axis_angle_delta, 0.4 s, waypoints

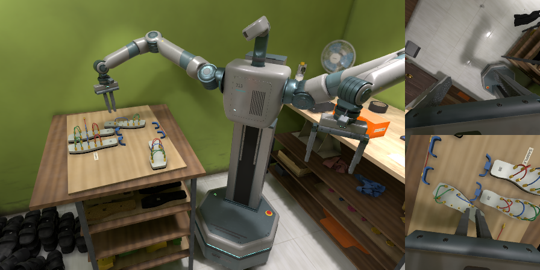R 229 -792 140, -2 12 -99, 87 -49 -8, 18. L 472 380 319, 0 0 -100, 0 -100 0, 128. Base. Camera 1315 276 833, -79 -34 -51, -42 91 4

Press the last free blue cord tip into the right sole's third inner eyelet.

right position: 0.1 0.5 -6.4; rotation: 0.09 0.32 0.94 13.6
left position: 0.0 0.0 0.0
base: 0.0 0.0 0.0
